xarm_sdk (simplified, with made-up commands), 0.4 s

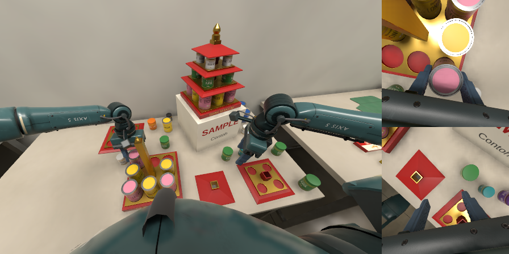R 341 -237 901, 9 15 -98, 87 -50 0, 63. L 444 164 826, -21 0 -98, -1 100 0, 52. Base. Head -10 44. Camera 110 -14 1291, 71 -12 -69, -17 -99 0
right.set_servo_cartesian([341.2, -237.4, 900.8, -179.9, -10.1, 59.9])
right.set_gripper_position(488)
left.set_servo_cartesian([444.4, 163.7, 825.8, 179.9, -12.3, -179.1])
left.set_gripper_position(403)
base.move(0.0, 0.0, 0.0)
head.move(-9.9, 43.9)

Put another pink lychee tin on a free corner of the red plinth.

right.set_servo_cartesian([341.1, -237.4, 900.9, -179.9, -10.1, 59.9])
left.set_servo_cartesian([443.9, 163.8, 819.2, 179.9, -12.3, -179.1])
left.set_gripper_position(320)
base.move(-0.1, 0.0, 0.0)
